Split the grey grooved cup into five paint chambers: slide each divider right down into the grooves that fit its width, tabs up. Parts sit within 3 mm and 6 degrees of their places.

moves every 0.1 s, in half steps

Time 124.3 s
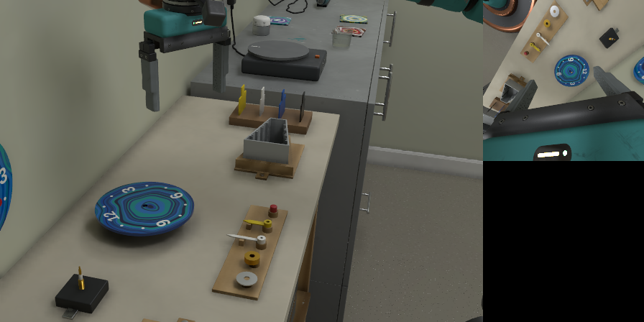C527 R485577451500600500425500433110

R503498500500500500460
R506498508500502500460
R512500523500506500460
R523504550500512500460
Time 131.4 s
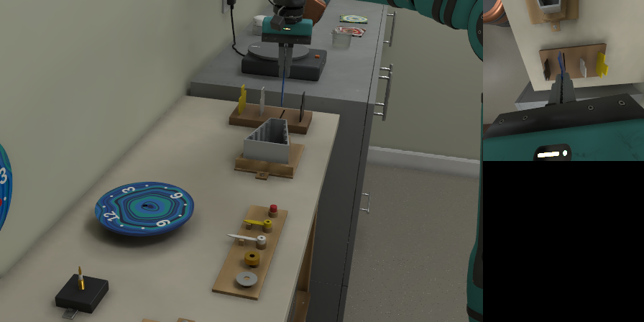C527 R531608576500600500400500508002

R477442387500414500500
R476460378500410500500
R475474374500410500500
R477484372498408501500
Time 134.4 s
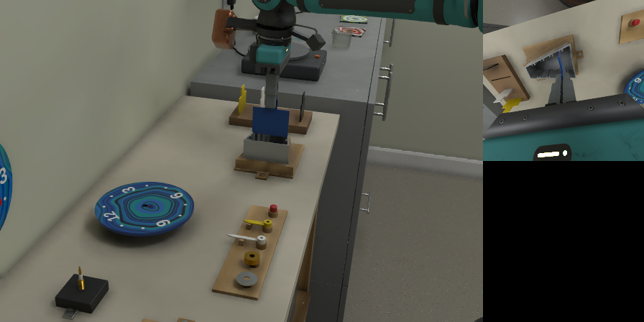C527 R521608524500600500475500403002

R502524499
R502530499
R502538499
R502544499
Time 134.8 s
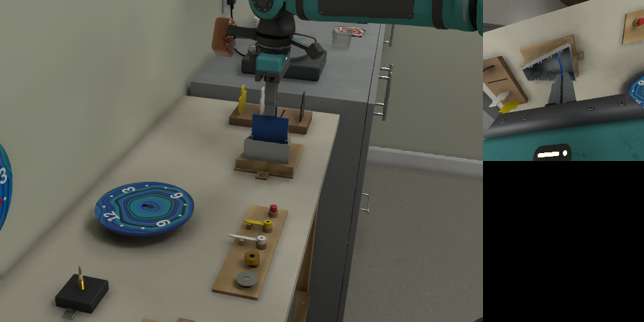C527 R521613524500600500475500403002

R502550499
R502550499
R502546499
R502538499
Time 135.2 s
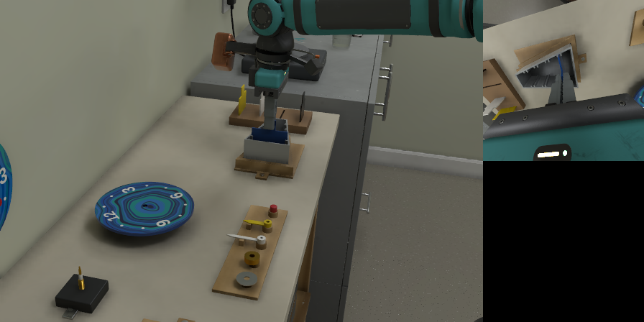C527 R521620524500600500475500403002

R502528499
R502520499
R502514499
hold
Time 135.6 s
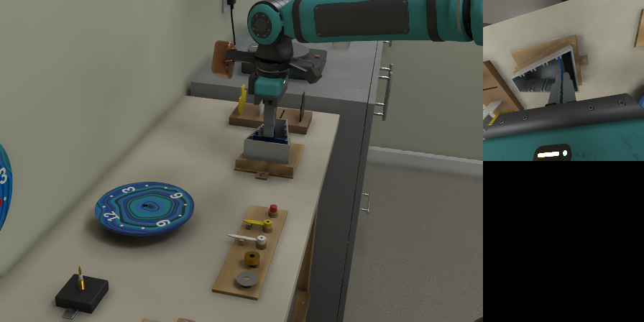C527 R521624524500600500475500403002

hold
R502506499500500500516
R502504499
R502496499
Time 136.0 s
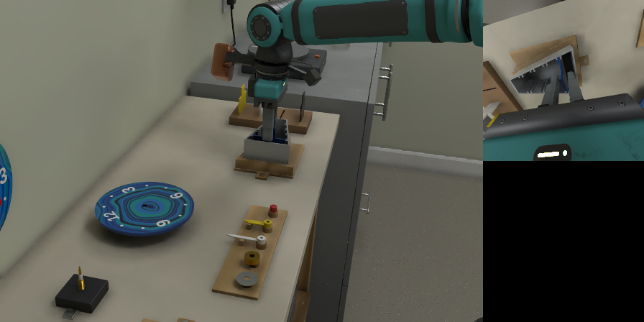C527 R521625524500600500475500403018

R503490498
R502488499
R502488499
R502476499
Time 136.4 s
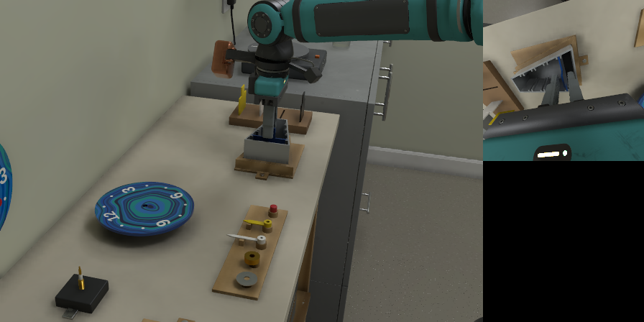C527 R521623524500600500475500403018

R501464504500502500500
R496450528500510500500
R489446558500522500500
R483454593500548500500
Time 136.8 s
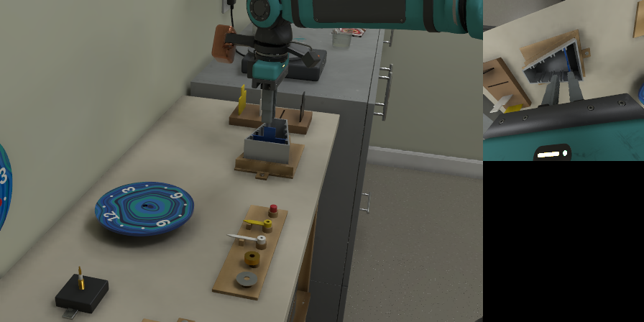C527 R520616530500600500467500405018

R478468617500572500500
R476484631500592500500
R475492634500602500500
R475496634502604499500
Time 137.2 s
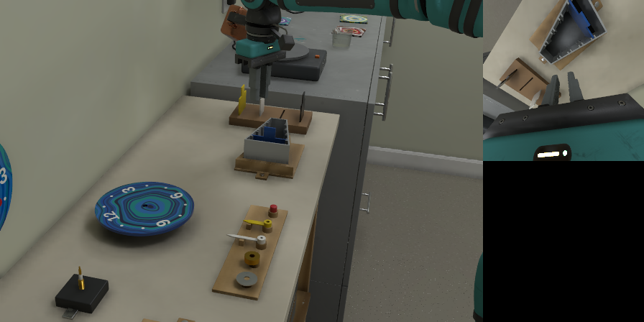C527 R516613551500600499425499434018

R475498634502606499500
R474502635502606499500
R474506635503604500500
R477514625503596500500
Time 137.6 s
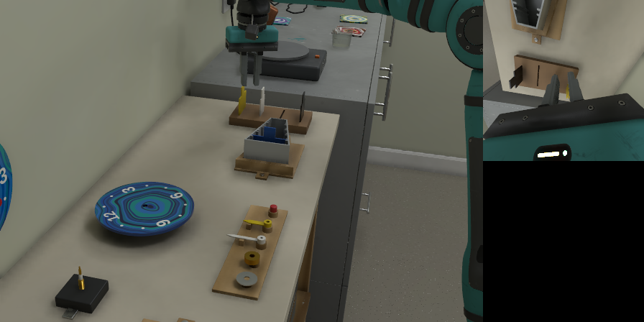C527 R511614573500600499401500488018

R479522611502584499500
R485536584502562499500
R489546556502542499500
R496546528
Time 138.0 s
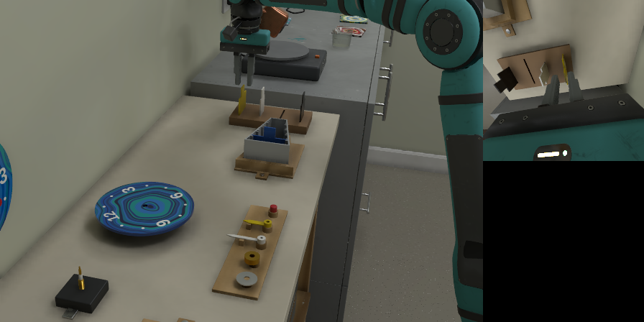C527 R508620587500600500403500523018

R500540510500510500500
R501528502
R500518500
hold
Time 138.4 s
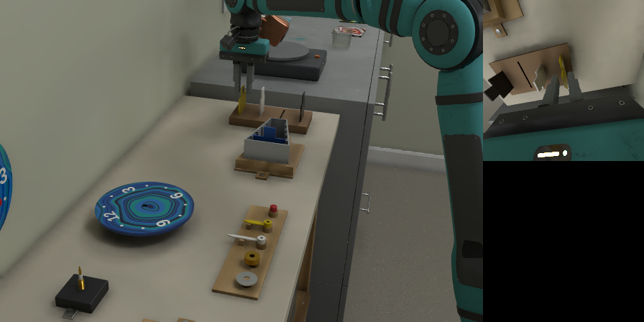C527 R508625588500600500403500526018

hold
hold
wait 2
R500498497501500502482
hold
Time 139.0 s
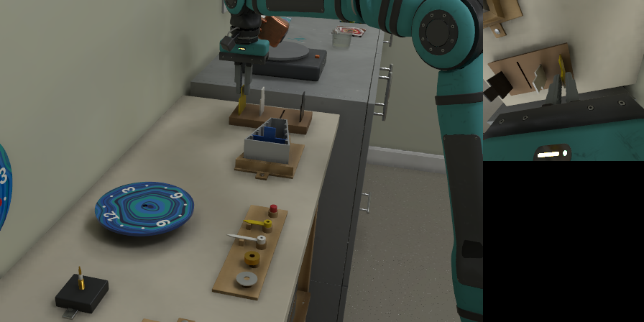C527 R508625588500600500403500526002

hold
hold
R502494499
R502482499
R503464498500498500500
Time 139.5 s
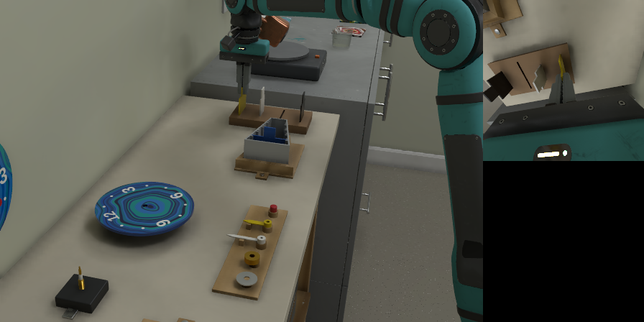C527 R508625588500600500403500526002

R503434490500492500500
R506408478500484500500
R512400453500462500500
R519406426500440500500
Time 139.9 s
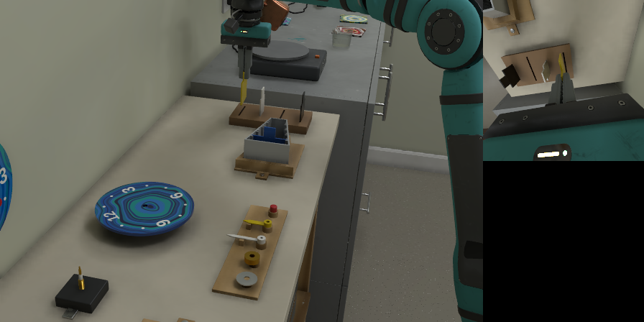C527 R509612585500600500401500517002

R525426401500422500500
R529444386500414500500
R530462377500410500500
R531474374500410500500
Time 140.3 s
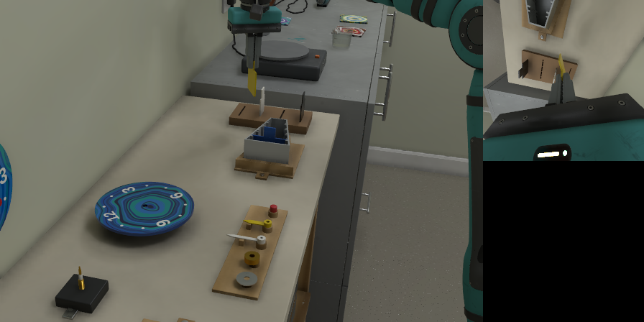C527 R513602568500600500404500471002

R532484373500408500500
R532490373500410500500
R533496378500410500500
R529502386500412500500
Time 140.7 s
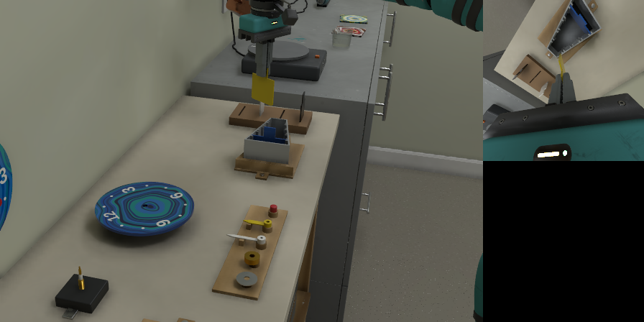C527 R519600547500600501432501427002

R525508401498418501500
R523514418497430500500
R517520440497450500500
R513522460500470500500
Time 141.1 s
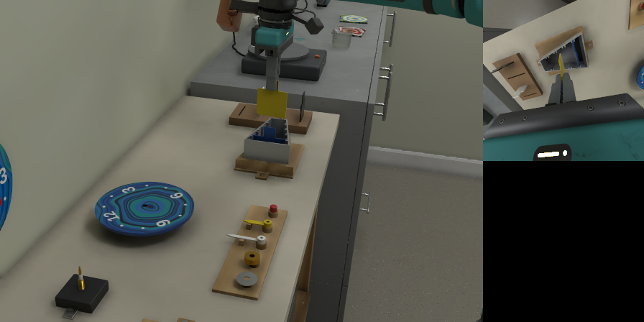C527 R522603533500600500468500405002

R507520480500484500500
R503514490
hold
hold
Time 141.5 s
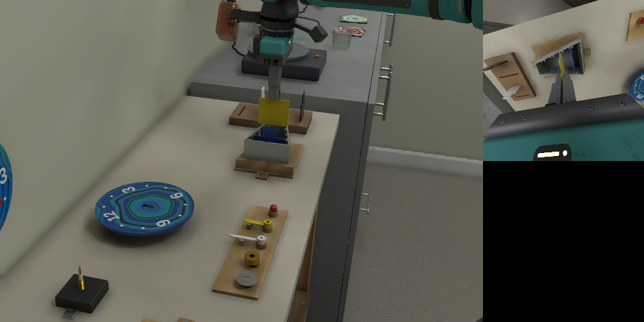C527 R523606531500600500475500403002

hold
hold
R502502499
R502508499
R502514499
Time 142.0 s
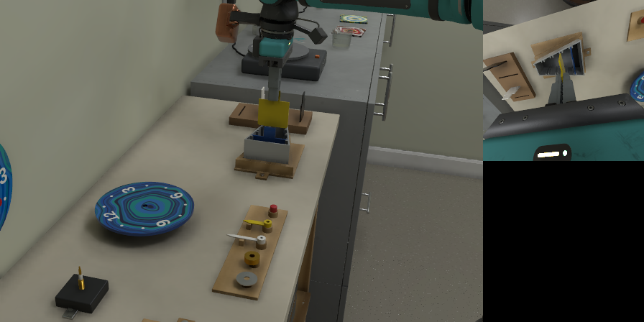C527 R523607530500600500475500403002

R502518499
R502518499
R502520499
R502524499
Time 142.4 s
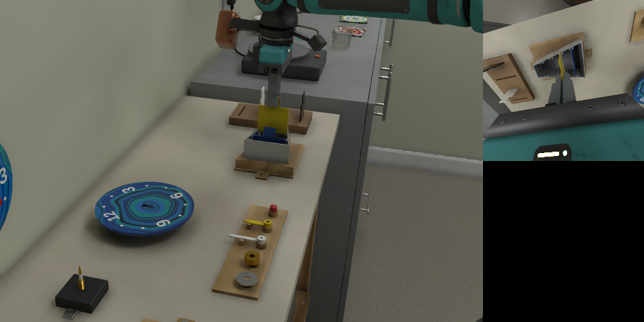C527 R523610530500600500475500403002

R502530499
R502536499
R502544499
R502550499
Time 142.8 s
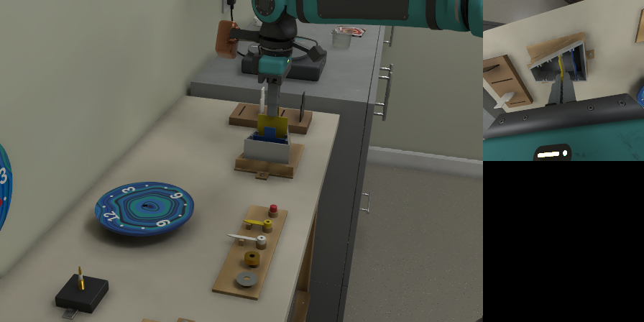C527 R523616530500600500475500403002

R502550499
R502546499
R502538499
R502530499
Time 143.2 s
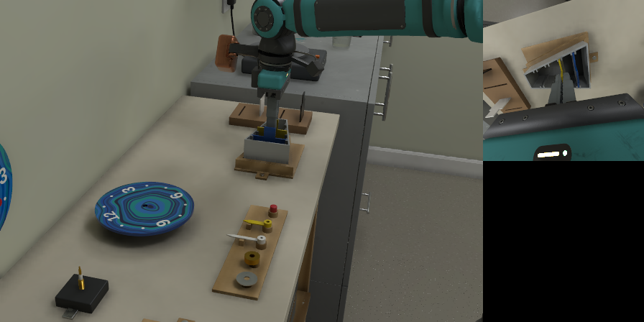C527 R523623530500600500475500403002

R502522499
hold
hold
hold
R502506499500500500516
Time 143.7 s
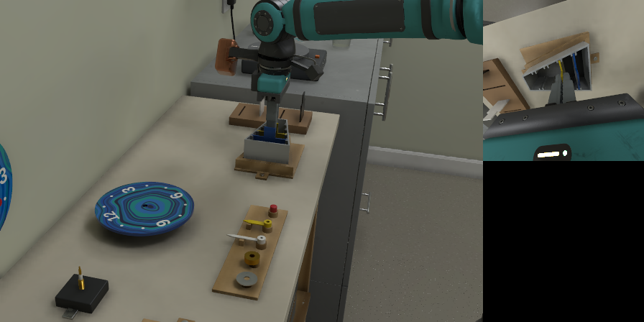C527 R523624530500600500475500403002

R502504499
R502500499
R502492499
R502490499
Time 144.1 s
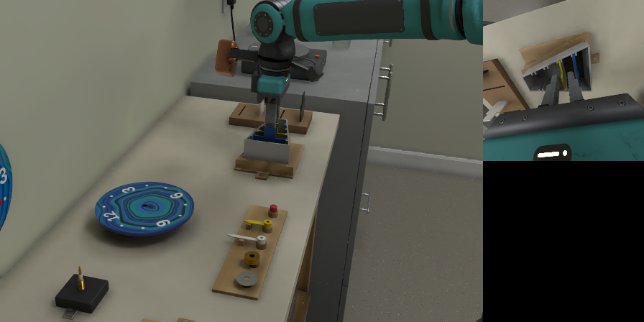C527 R523625530500600500475500403018

R502488499
R502476499
R504464502500502500500
R510448517500508500500
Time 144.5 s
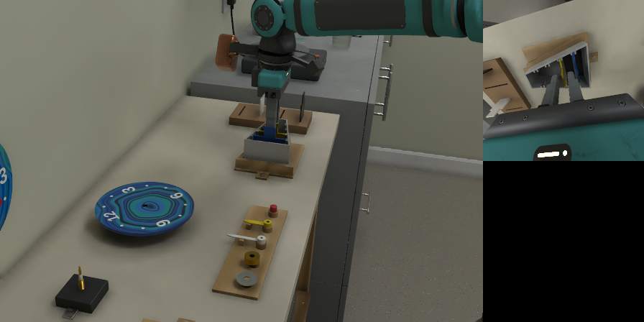C527 R523621531500600500474500403018

R519442538500520500500
R531450564500546500500
R540466583500572500500
R545480594500592500500
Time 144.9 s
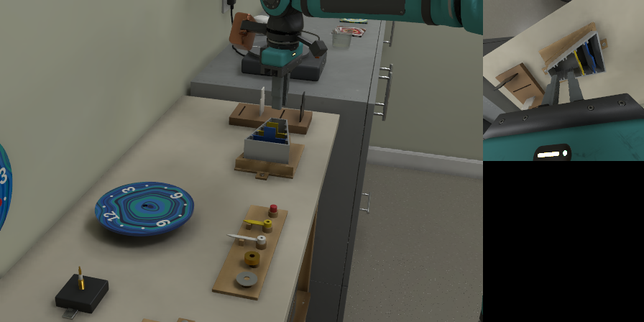C527 R528614541500600500449500414018

R548490597500602500500
R547494600500606500500
R549498601502608499500
R549502601502608499500
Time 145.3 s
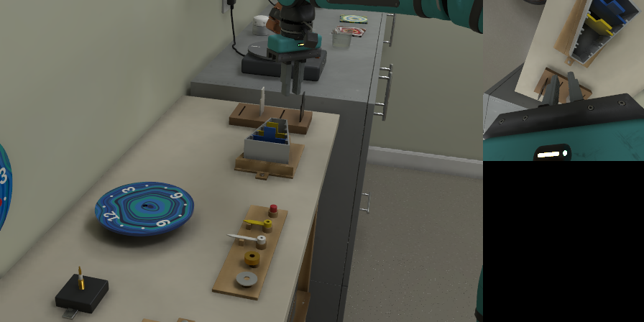C527 R535613558500600499409499459018

R547506600502606499500
R546514598502598499500
R543522590502586499500
R533536570502564499500
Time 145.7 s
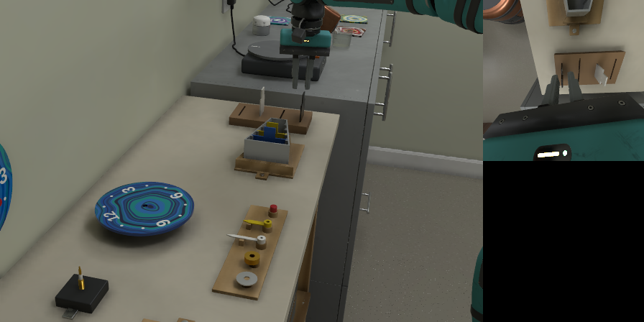C527 R542616574499600500401500512018

R525548546502542499500
R514550522
R506542508
R501528502
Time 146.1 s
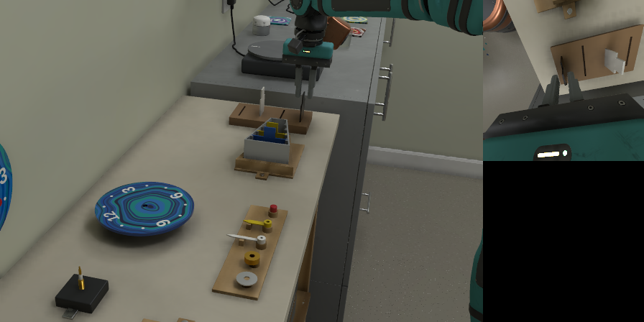C527 R545623578500600500403500525018

R499516498
R499506498500500500500
R500500497
hold
hold
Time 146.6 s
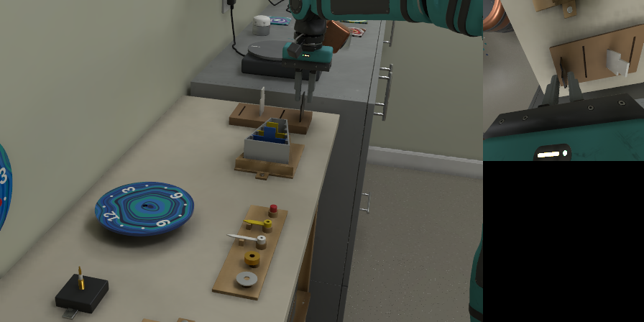C527 R545625578500600500403500525018

hold
hold
R499498496
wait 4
R499498498500500500482
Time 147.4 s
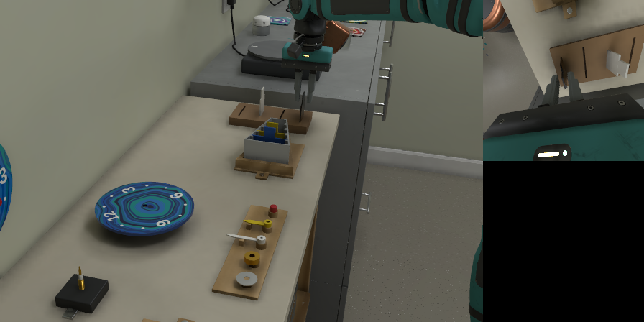C527 R545625578500600500403500525018

hold
hold
hold
R502488499
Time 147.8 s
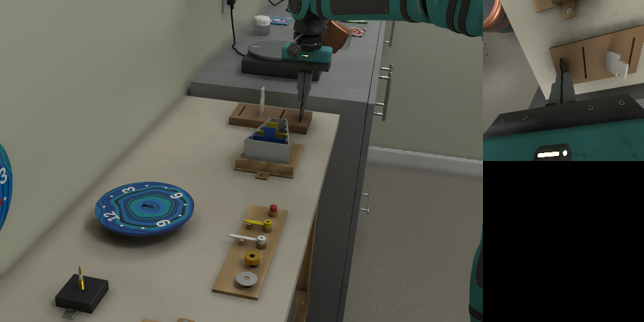C527 R544625578500600500403500525002

R502474499
R499448496500496500500
R497420490500488500500
R490404473500468500500
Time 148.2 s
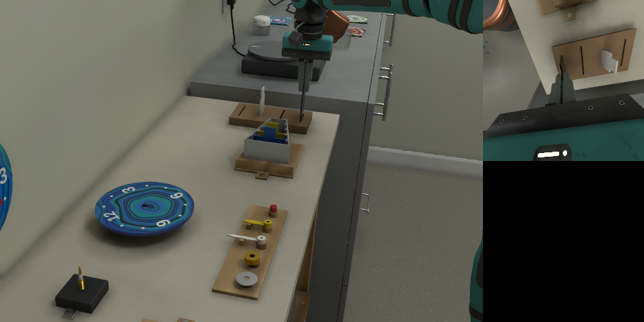C527 R544617578500600500402500522002

R478400451500442500500
R466412425500418500500
R457432407500402500500
R451452394500394500500
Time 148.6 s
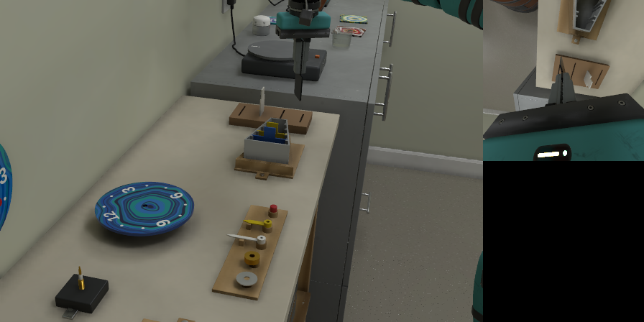C527 R538603566501600500403501476002

R449468388500390503500
R447482387498390501500
R450492390498390501500
R454504402498398501500
